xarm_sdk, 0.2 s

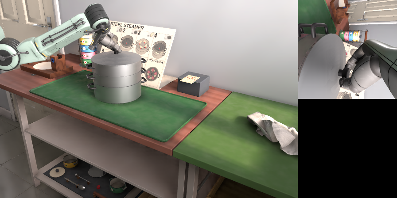R 560 -389 226, 68 -31 -67, 42 91 0, 15, tips 20 32 149, 21 79 150, 8 54 76, -14 51 68. Camera -498 -1016 558, 83 36 -43, 40 -92 1
arm.set_servo_cartesian([559.8, -388.8, 226.4, 179.6, 48.0, 155.2])
arm.set_gripper_position(110)
arm.move_thumb(20.1, 32.4, 148.6)
arm.move_index(21.2, 78.9, 149.9)
arm.move_middle(8.0, 53.8, 76.1)
arm.move_ring(-13.6, 50.8, 68.2)

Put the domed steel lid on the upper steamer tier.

arm.set_servo_cartesian([559.4, -389.0, 224.9, 179.7, 48.0, 155.2])
arm.set_gripper_position(0)
arm.move_thumb(20.6, 37.9, 147.6)
arm.move_index(21.6, 73.9, 148.9)
arm.move_middle(8.1, 53.8, 76.0)
arm.move_ring(-13.6, 50.5, 68.5)
